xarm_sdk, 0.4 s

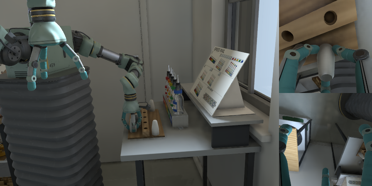R 378 -359 400, 0 0 -100, 0 100 0, 142, tips 0 -82 147, 71 41 147, -71 41 147. L 384 147 29, 0 0 -100, 49 -87 0, 30, tips 0 24 146, 20 -11 146, -19 -11 146. Base. Camera 828 -875 516, -35 90 -27, 94 34 -7
right.set_servo_cartesian([377.7, -359.1, 399.8, 179.8, -0.1, 180.0])
right.set_gripper_position(850)
right.move_thumb(0.0, -81.8, 146.7)
right.move_index(70.7, 40.8, 146.7)
right.move_middle(-70.7, 40.8, 146.7)
left.set_servo_cartesian([383.6, 147.4, 29.4, 179.9, 0.0, 29.0])
left.set_gripper_position(180)
left.move_thumb(0.0, 24.0, 146.5)
left.move_index(19.9, -11.2, 146.3)
left.move_middle(-19.4, -11.2, 146.2)
base.move(0.0, 0.0, 0.0)

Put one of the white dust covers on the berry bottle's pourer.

left.set_servo_cartesian([385.3, 148.2, 49.8, 179.9, 0.0, 29.0])
left.set_gripper_position(91)
left.move_thumb(0.0, 16.8, 143.9)
left.move_index(10.3, -5.9, 142.0)
left.move_middle(-11.3, -6.7, 142.9)
base.move(0.0, -0.1, 0.0)
